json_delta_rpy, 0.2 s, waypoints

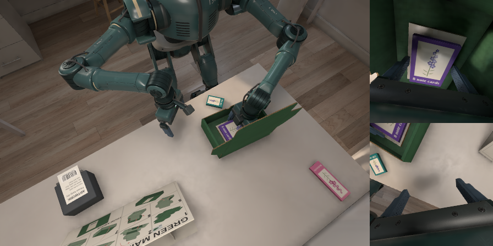R 451 -228 147, 12 13 -98, 73 -69 0, 108. L 532 5 25, 1 -17 -99, 100 5 0, 95. Base. Camera 774 -314 836, -39 15 -91, 39 92 -2

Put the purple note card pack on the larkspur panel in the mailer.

{"right": {"position": {"x": 0.5, "y": 0.1, "z": 0.0}}, "left": {"position": {"x": -0.8, "y": -0.2, "z": -1.5}, "rotation": {"roll": 0.0, "pitch": 0.1, "yaw": -0.5}}, "base": {"forward": -0.1, "left": 0.2, "turn_left": 0.0}}
